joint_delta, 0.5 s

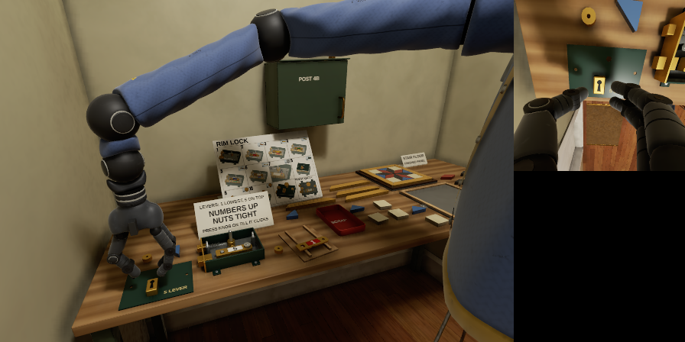R joints 94 -7 -113 82 -67 7 -60, 708 256 73, 1 0 -100, -51 -86 0, 38, tips 0 -31 176, 15 29 178, -15 30 178. Torso joints 722. Base. Camera 160 427 484, 66 -68 -34, -73 -68 -5

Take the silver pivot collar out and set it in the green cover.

R507502506503493508501503t500497502i500502502m500502501 B500500500
